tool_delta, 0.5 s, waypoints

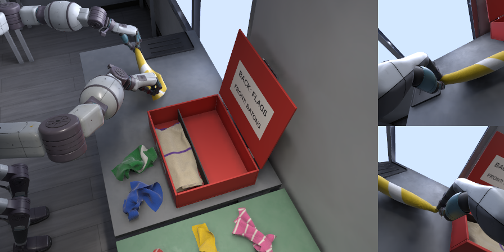R -182 1119 1109, 11 96 26, 91 -20 36, 0, tips 17 57 150, 29 65 154, 6 66 153. L -290 1123 1430, 22 97 -6, -93 20 -31, 0, tips 21 -53 153, 30 -66 156, 6 -59 153. Base. Camera 1254, 0 78 63, 100 0 0

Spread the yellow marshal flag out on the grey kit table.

R497456528496490497500t508520491i500481491m501492497 L496543528506498500500t504469486i499523489m501508495 B500500500
